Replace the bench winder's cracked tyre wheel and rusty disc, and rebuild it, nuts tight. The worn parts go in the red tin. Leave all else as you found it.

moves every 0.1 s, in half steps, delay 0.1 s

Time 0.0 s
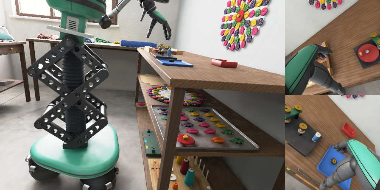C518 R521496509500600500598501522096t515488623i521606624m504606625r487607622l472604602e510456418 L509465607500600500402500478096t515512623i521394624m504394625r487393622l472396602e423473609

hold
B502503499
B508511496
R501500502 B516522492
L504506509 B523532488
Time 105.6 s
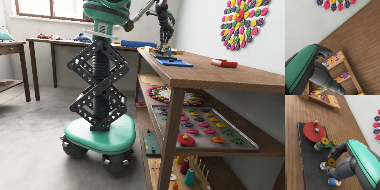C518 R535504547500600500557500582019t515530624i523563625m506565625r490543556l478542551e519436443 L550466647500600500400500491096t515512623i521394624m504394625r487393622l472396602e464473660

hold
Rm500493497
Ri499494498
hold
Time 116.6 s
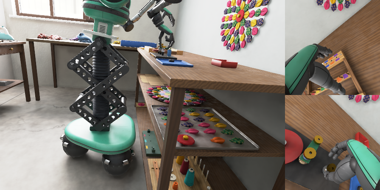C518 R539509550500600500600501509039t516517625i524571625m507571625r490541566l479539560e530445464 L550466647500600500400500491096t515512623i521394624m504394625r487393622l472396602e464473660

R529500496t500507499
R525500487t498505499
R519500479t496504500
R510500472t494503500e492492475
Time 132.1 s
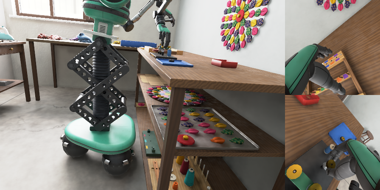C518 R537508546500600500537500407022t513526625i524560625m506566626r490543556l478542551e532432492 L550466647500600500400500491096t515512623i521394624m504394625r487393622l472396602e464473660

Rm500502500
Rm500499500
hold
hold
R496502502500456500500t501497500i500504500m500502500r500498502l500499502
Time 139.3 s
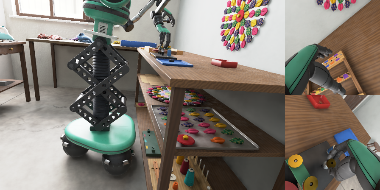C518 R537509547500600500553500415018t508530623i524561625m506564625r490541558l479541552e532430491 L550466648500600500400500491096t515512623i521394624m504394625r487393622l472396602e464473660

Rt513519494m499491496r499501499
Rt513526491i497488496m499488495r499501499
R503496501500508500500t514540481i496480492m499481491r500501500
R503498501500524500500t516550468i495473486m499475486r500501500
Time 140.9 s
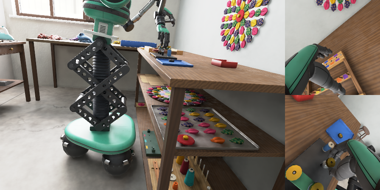C518 R536509546499600499528500404020t508530624i525564625m505566626r490541560l479540554e524412504 L550466647500600500400500491096t515512623i521394624m504394625r487393622l472396602e464473660

R504498498t509539482i496479492m500480491r500500498l500500499
Rt510542479i495476491m499478490
R504498500500502500500t511543477i494477490m498478489l501501498
R504496500500514500500t515545474i494476489m498477488r500500497l501501498
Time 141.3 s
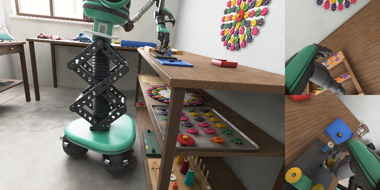C518 R536509546500600500526500403014t506533623i526561625m506564625r490541561l479540555e521407507 L550465647500600500400500491096t515512623i521394624m504394625r487393622l472396602e464473660

R504498500500528500500t516543476i495477490m500479489l500501498e502506504
R502498499500522500500t517541479m501481491r500501497l500500498
Rt519539481i500478491m499482491l500500498
Rt520536483i500479492m503485493r500501498l500501498
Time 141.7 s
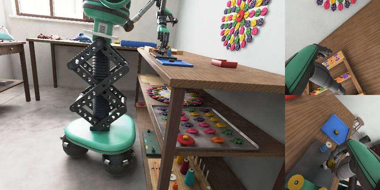C518 R537509546500600500513500401013t501534622i521562625m503562625r490541558l479541553e521408508 L550466647500600500400500491096t515512623i521394624m504394625r487393622l472396602e464473660

Rt519533485i499481493m502487494
Rt514526491i497486495m501490496
Rt504510497i497494498m499496498
Rt498500500i498500500m499500500r500500501l500499501
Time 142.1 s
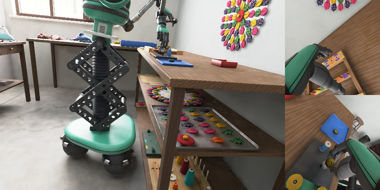C518 R536508546500600500513500401013t504534623i526562626m505562625r490542556l478542551e521408508 L549465647500600500400500491096t515512623i521394624m504394625r487393622l472396602e464473660

Rt499499500i499501500m499501500
Rt500499500i500502500m499501500
R503498501t501499500i500502500m500502500
Rt503496500i500504500m500504500r500500501l501500501
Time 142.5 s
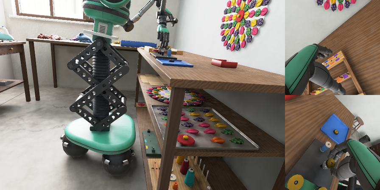C518 R537508546500600500512500401018t502532623i525564626m504565625r490542557l478541552e521408508 L550465647500600500400500491096t515512623i521394624m504394625r487393622l472396602e464473660

Rt509494501i499503500m501505500r500498503
Rt513495501i499501500m501505500r500497504l501498503
Rt512497501m502501500r500499505l500498505
Rt505500501m502498500r500500504
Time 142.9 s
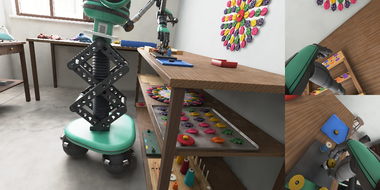C518 R537508546500600500513500401028t512526624i524567626m505570625r490539561l479540554e521408508 L550466647500600500400500491096t515512623i521394624m504394625r487393622l472396602e464473660

Rt501502501m501496500r500501503l500500503
Rr500500502
Rt500501500m500498500r500500502l501500502
hold
R499500498500496500500t500498500i500501500m500501500l500500501
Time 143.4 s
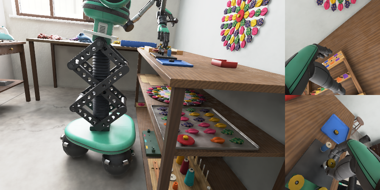C518 R537508546500600500513500401025t515527625i524567626m506567625r490540565l479539558e521408508 L550466647500600500400500491096t515512623i521394624m504394625r487393622l472396602e464473660

R497502497500458500500t500497500i500503500m500502500e517514473
R495504498500412500500e537536438
R496502500500390500500e546556410
R497498499502386499500e540562400
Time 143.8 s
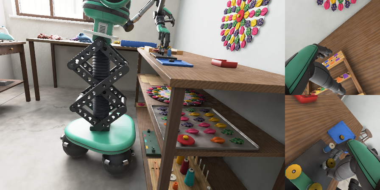C518 R536509546499600499544500410029t515525625i524569626m506569625r490540566l479539559e525412501 L550466648500600500400500491096t515512623i521394624m504394625r487393622l472396602e464473660

R500498500501384497500e524550394 Le498498501
R499498503501390497500t500504500i500496500m500497500
R496500502501428497500t500507500i500493500m500495500
R498498501501472497500m500495500
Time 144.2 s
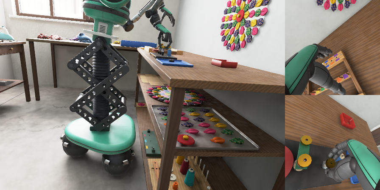C518 R536509546499600500597501474029t515525625i524569626m506569625r490540566l479539559e530421480 L550466647500600500400500491096t515512623i521394624m504394625r487393622l472396602e464473660

Rt500503500i500494500m500495500
Rt501509497i499494498m500496498
Rt503530489i498484494m500487494r500500498l500501498
R498500501500502500500t506546476i496476490m499479489r500500497l501500497
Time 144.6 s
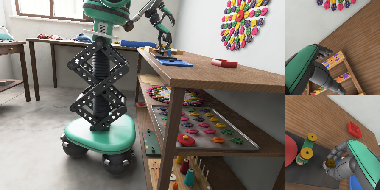C518 R536509546500600500599500486021t515528625i524564626m506564625r490540566l479539559e529420477 L550466647500600500400500491096t515512623i521394624m504394625r487393622l472396602e464473660

R498498501500514500500t508548472i496474488m499477488l501501497
R501496502500526500500t508548472i496473488r500500497l501501497
R502496499500532500500t509546474i497473488r500500497
R502496499500534500500t511543476i497475489m503480489l500500498
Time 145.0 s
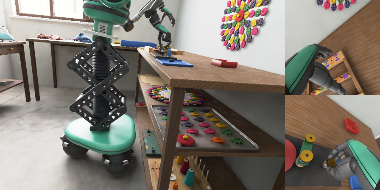C518 R536509547500600500596500474016t511531624i522563626m502562625r491540562l479540556e530421480 L550466647500600500400500491096t515512623i521394624m504394625r487393622l472396602e464473660

R502494499501536502500t512540480i497478491m504482491r500500497l500500498
R502494499499534503500t512535484i499481493m503484493l500500498
R500496500498522501500t513534486i503481494m500486494r500501497l500501498
Rt512530488i499484494m499487494l500501498
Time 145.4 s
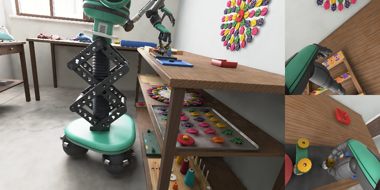C518 R536509546499600500587500451017t509530624i524562625m506563625r491540559l479540553e531424484 L550465647500600500400500491096t515512623i521394624m504394625r487393622l472396602e464473660

R502496504t512526490i497488495m500489495r499501498
Rt512523492i498489496m500490496r499501499l500501499
R502496504502502499500t513526491i497487496m500489495
R502496504502514499500t514540481i496479492m499481491r500502500
R503496503500526500500t515552468i495472487m499475486
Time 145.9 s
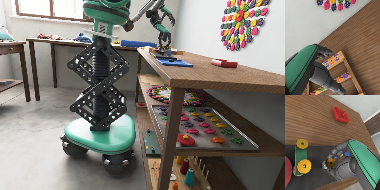C518 R536509546500600500586500449019t510529624i524563625m506564625r490541557l478542551e531424485 L550465647500600500400500491096t515512623i521394624m504394625r487393622l472396602e464473660

R503496503500522500500t515552467
Rt513551468m500474486r500501499
Rt512549471i495474488m499475487
Rt512549470i494473487
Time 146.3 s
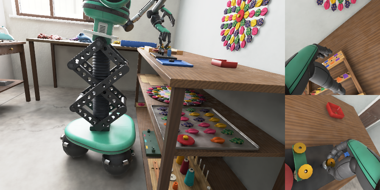C518 R536509547500600500579500438016t513531624i525561625m505563625r490543557l478542551e532426487 L550466647500600500400500491096t515512623i521394624m504394625r487393622l472396602e464473660

R503496501500502500500t512546474i495475489m500478489
R503496503500514500500t511544477i495477490m499479490e500498509
R505498502500526500500t510542479i495478490m499480490
R505498502502520499500t511540480i495479491m498481490
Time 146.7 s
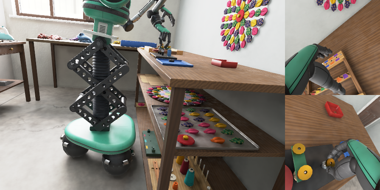C518 R536508546500600499576500435017t514530624i525562626m507563625r490543556l478542551e532426488 L550465647500600500400500491096t515512623i521394624m504394625r487393622l472396602e464473660

R507498506502508499500t511537483i492482492m494482491
Rt513535485i496483494m495482492
Rt514536484i496483493
Rt511531487i496485494m500485493
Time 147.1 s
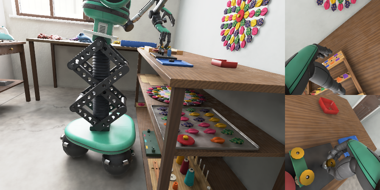C518 R536508547500600499569500428016t513530624i525560625m505563625r490543556l478542551e532427489 L550466647500600500400500491096t515512623i521394624m504394625r487393622l472396602e464473660

Rt504513497i498494498m500494498
Rt499500500i501500500m500501500
Rt499499500i501501500
Rt500499500i500502500m500502500
Rt501499500i500503500m500502500
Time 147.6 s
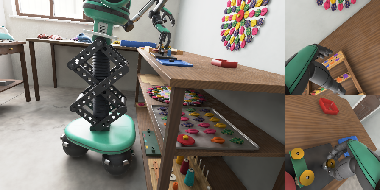C518 R537508547500600500569500428021t512527625i525562626m505565626r490543556l478542551e532427489 L550465647500600500400500491096t515512623i521394624m504394625r487393622l472396602e464473660

Rt501497499i500504499m500504499
Ri500503500
Ri500502500m500501500
Rt501500500m501498500r500498503l500498502
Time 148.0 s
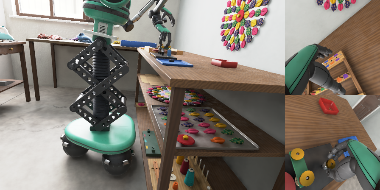C518 R537508547500600500569500428028t513525624i525566625m505569625r490543556l478542551e532427489 L550466647500600500400500491096t515512623i521394624m504394625r487393622l472396602e464473660

Rt502501501i499501500r500499503l500499503
Rt502502500m501498500r500498506l501498506
Ri499500500l500500504
Rt501502500l500500502
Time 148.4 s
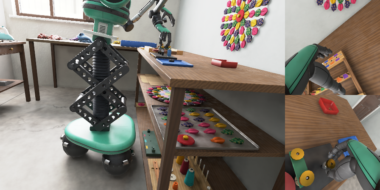C518 R537508547500600500569500428026t514526624i524567625m506567625r490541561l479540555e532427489 L550466647500600500400500491096t515512623i521394624m504394625r487393622l472396602e464473660

Rt501500500r500499504l500499503
R499498498500496500500t501503500i500498500m500499500r500499503
R497500499500468500500t501502500i500499500m501500500r500500502
R497504497500436500500t501500500i500502500m500502500r500500501e496476465
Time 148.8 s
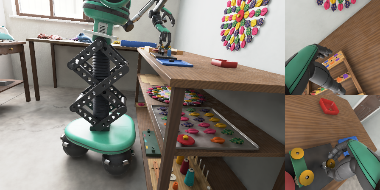C518 R537508547500600500572500431024t515526624i524565625m506566625r490540565l478539559e532427489 L550466647500600500400500491096t515512623i521394624m504394625r487393622l472396602e464473660

R497502497502422499500t500498500i500504500m500503500
R496498500502418499500t499497500e490470441
R496498502500416500500
R498498501499420498500t499503500i500497500m500498500e485478435
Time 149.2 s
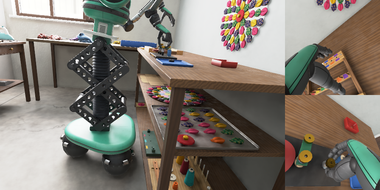C518 R536509547500600500599500483029t515525624i524569625m506569625r490540566l478539559e530421479 L550465647500600500400500491096t515512623i521394624m504394625r487393622l472396602e464473660

R498500501501450497500t500506500i500495500m500495500
R500498500502482499500i500494500
Rt500505500i500494500m501500500
R500500500t501507498i499496499m500496498
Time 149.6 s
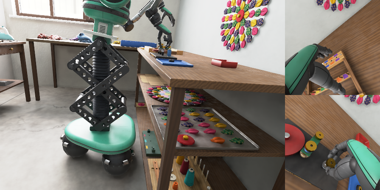C518 R536509547500600500599500514022t515528625i524564626m506566626r490540566l478539559e528419470 L550466647500600500400500491096t515512623i521394624m504394625r487393622l472396602e464473660

Rt503529489i498487495m499486494r500500498l501501498
R500500500500502500500t505537483i497483493m499481492r500500497
R500498500500514500500t504534484m499482492l501501497
R500498500500526500500r500500497
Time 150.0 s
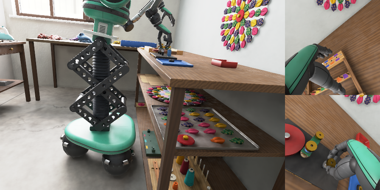C518 R536509547500600500599500513018t515531624i524562625m506566625r490540564l479540557e528419470 L550465647500600500400500491096t515512623i521394624m504394625r487393622l472396602e464473660

R501496502500532500500t505537482i497482493m499480491r500500497l500500498
R503496501500534500500t507539480i496480492m500479490l500500498e505504531
R503496501500536500500m501478490r500500497l500500498
R503494501500534500500t510536482i496483493m501481491l500501498
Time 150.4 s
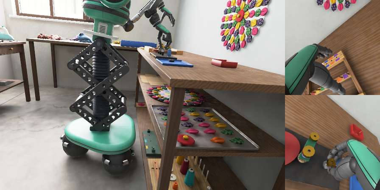C518 R536509547500600500599500489016t510532624i524561625m505565625r490540561l479540555e529420476 L550466647500600500400500491096t515512623i521394624m504394625r487393622l472396602e464473660

R502496499498522501500t511533485i497485494m500483493r500501497l500501498
Rt512529488i497488496m499484494l500501498
R501496497500502500500t513526490i497490497m500486495l500501498
Rt513523492i497491497m500487495r499501499
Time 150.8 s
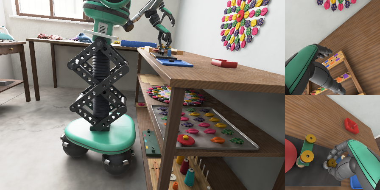C518 R536509547500600499597500476017t509532623i525561625m506566626r491541558l478541552e530422480 L550466648500600500400500491096t515512623i521394624m504394625r487393622l472396602e464473660

R501496497500502500500t513520493i498493497m499489495r499501499
R501496497500514500500t513518494m499490496
R501496497500528500500t514517495i498494498r500501499e503504516
R503496497500522500500t514521493i497492497m500488495r500502499
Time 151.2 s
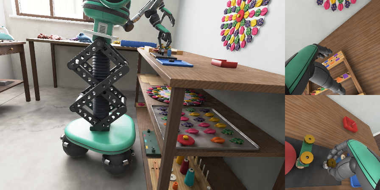C518 R536509547500600500595500470018t511531624i525561625m506566625r490542557l478542551e530422480 L550466647500600500400500491096t515512623i521394624m504394625r487393622l472396602e464473660

R501496497500510500500t513528489i496488496m500484494
Rt513530487i496488495m499484493
Rt514531487i496487495m499483493
R501496497500504500500t514535484i497485494m499481492
